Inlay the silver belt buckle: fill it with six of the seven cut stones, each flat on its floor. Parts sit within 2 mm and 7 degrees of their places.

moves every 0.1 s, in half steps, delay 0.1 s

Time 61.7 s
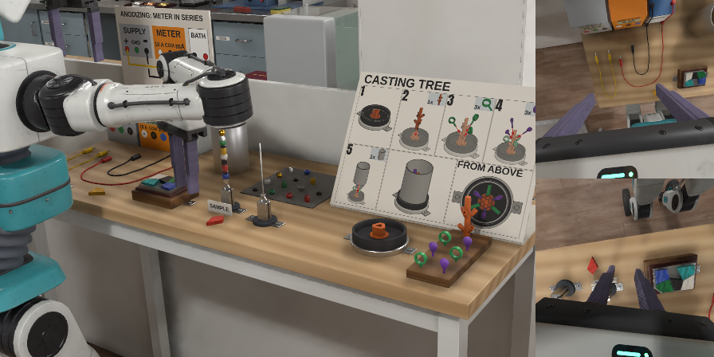C520 R449646640499600500445499583042e476580570 L378588728500600500581500441128e310552738

R559518453497530500500
R542520473497516500500
R523520488
R508514497
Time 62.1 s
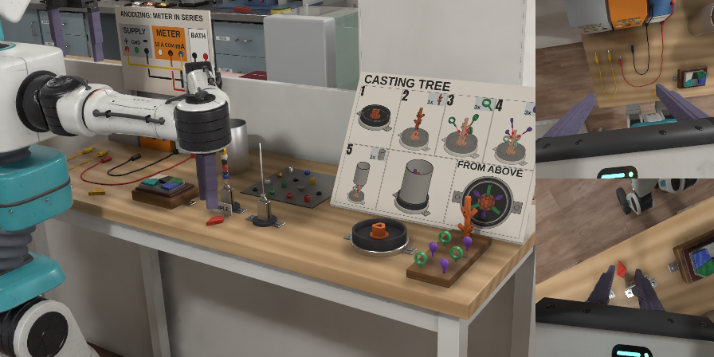C520 R460650629499600500467499594042e468584554 L378588728500600500581500441128e310552738

R503508500
hold
hold
hold
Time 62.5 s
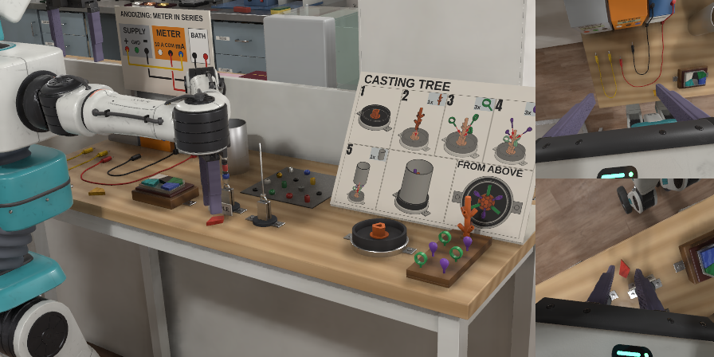C520 R461652629499600500467500594042e468585554 L378588728500600500581500441128e310552738

R499512502
R499522502
R500526500
R500524500500500500488
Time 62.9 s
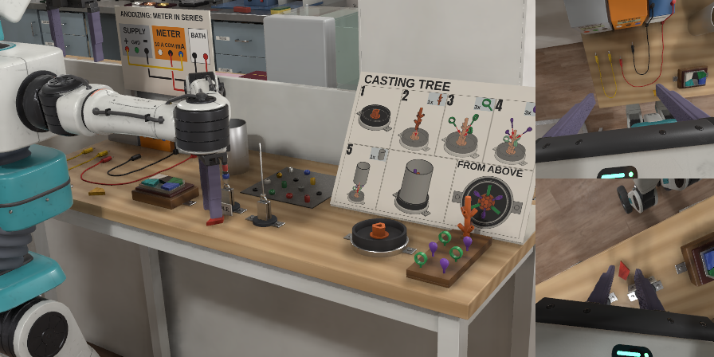C520 R461655629499600500467500594042e468585554 L378588728500600500581500441128e310552738

R500516500
R500508500
R500504500
hold
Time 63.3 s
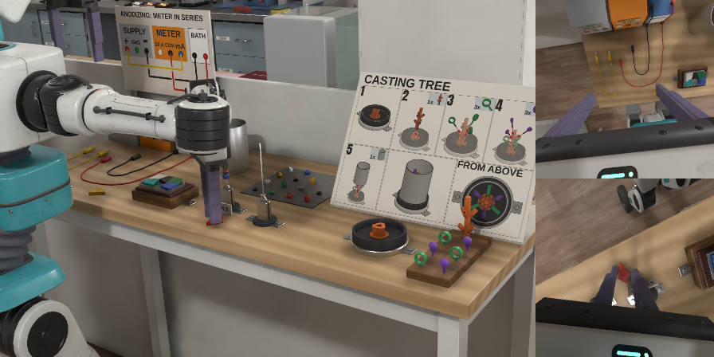C520 R461659629499600500467500594030e468585555 L378588728500600500581500441128e310552738

hold
R500500500500500500470
hold
hold
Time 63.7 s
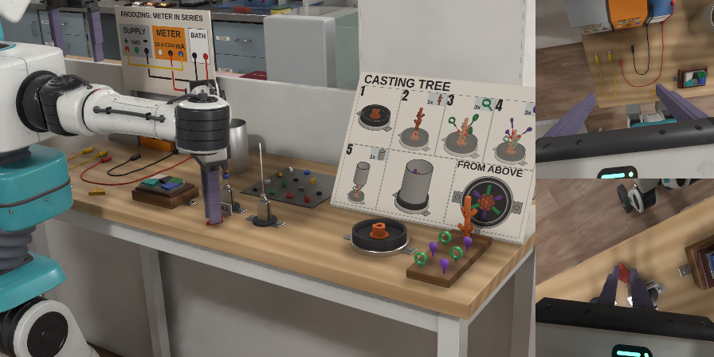C520 R461659629499600500467500594022e468585555 L378588728500600500581500441128e310552738

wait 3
R500488500
R496476502501504498500
R481466507500520500500
R464462514500540500500
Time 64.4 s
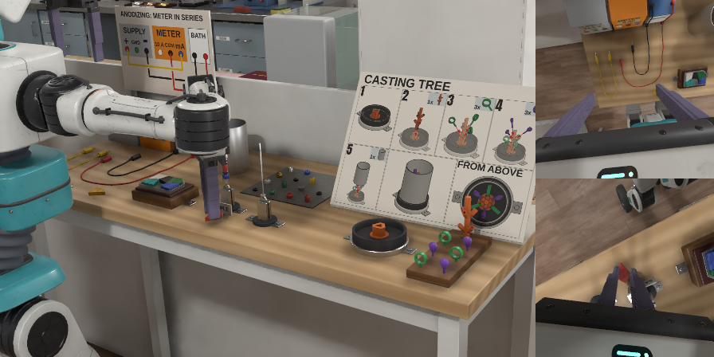C520 R460655629500600500470500595022e468585554 L378588728500600500581500441128e310552738

R455466522500558500500
R453470528499570502500e525482548
R456476533499574502500e526478556
R462482536500576500500e524478558
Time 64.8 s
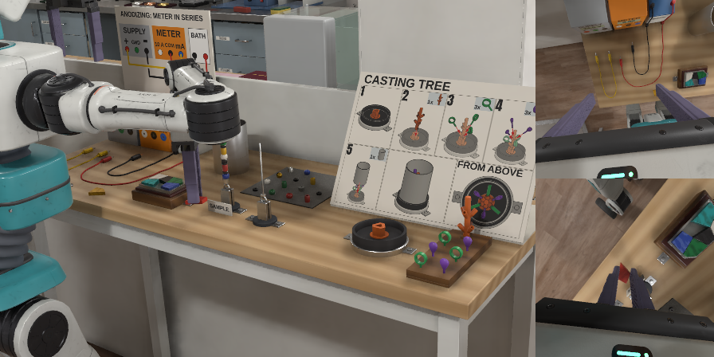C520 R451648635500600500515500599022e472582561 L378588728500600500581500441128e310551738

R468486538500578500500e522480561
R471486543499580502500e522478564
R474490546500580503500e516478564
R477494546502578501500
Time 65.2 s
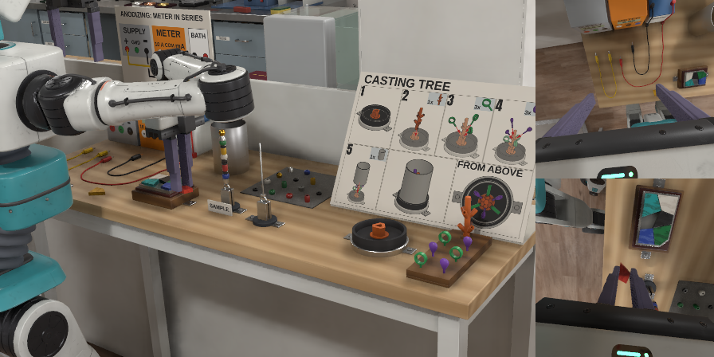C520 R444645643500600499568501573022e477577575 L378588728500600500581500441128e310551738

R477494546500578500500
R474494549500578500500
R469496552500576500500
R466498552500574500500e500476571
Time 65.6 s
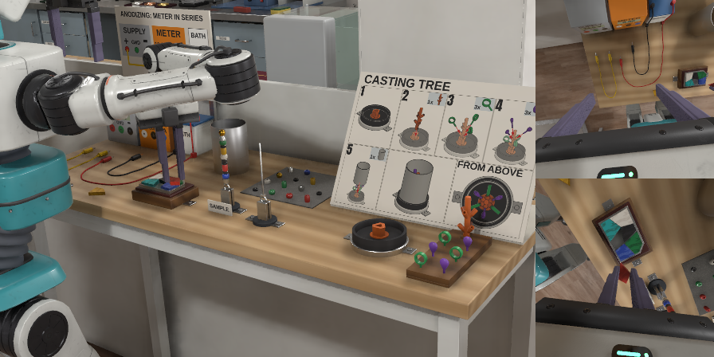C520 R438643654500600499597500523022e480574590 L378588728500600500581500441128e310551738

R464502551501564498500e496482573
R464506545503550500500e492488564
R472512529502528501500
R484514515
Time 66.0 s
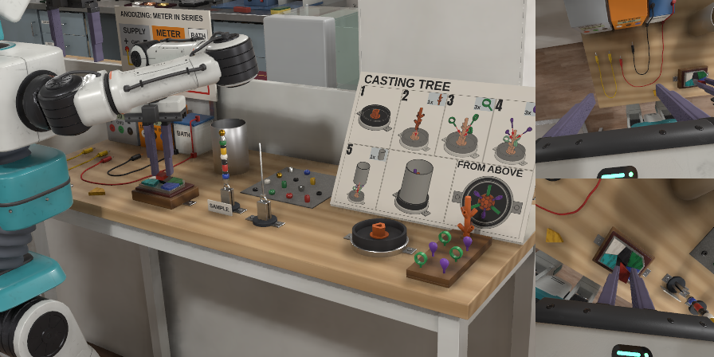C520 R431644664500600500598500481022e479570606 L378588728500600500581500441128e310552738

R493512505
R499508502
hold
hold
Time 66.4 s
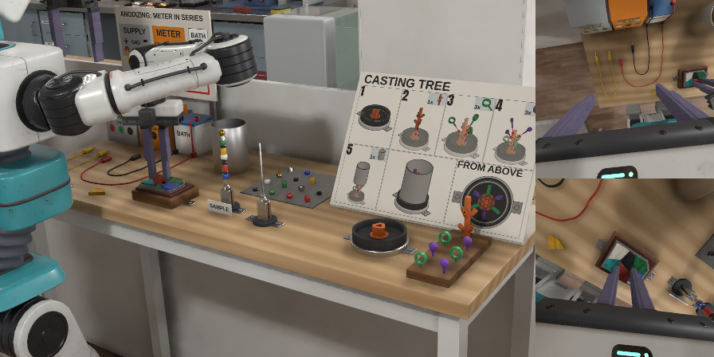C520 R430647665500600500598500479022e479570609 L378588728500600500581500441128e310552738

R500500500
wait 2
R500502500
R502506501
R502510501
R500512500
R500510500
